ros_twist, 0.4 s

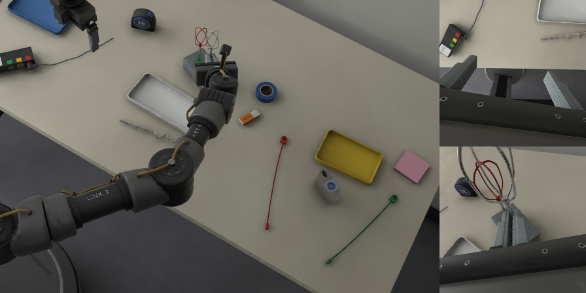R 815 -184 977, 56 67 -49, 76 -64 0, 5. L 537 21 1148, 0 0 -100, 0 -100 0, 110. Camera -27 -823 2407, 40 27 -88, 67 -74 8

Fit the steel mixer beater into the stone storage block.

right_twist: {linear: {x: 0.002, y: -0.001, z: -0.014}, angular: {x: 0.00, y: 0.00, z: 0.00}}
right_gripper: {position: 0.000}
left_twist: {linear: {x: 0.000, y: 0.000, z: 0.000}, angular: {x: 0.00, y: 0.00, z: 0.00}}
left_gripper: {position: 0.110}
